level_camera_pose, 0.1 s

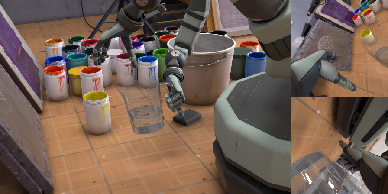R 28 543 1099, -69 44 -58, 68 12 -72, 0, tips 55 81 65, 19 39 55, 5 38 52, -10 37 47. L -86 345 989, 0 100 0, 90 0 -44, 81, tips 13 10 103, 18 -89 104, 3 -89 105, -11 -90 102. Camera 710, -2 41 91, 100 4 0
R507636525431544442568512428000t500500500i500500500m500500500r500500500 L478586497500600500590500456081t500500500i500500500m500500500r500500500

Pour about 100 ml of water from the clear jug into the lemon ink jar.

R502633525427549452558508419000t500499502i500500498m500501498r500501498
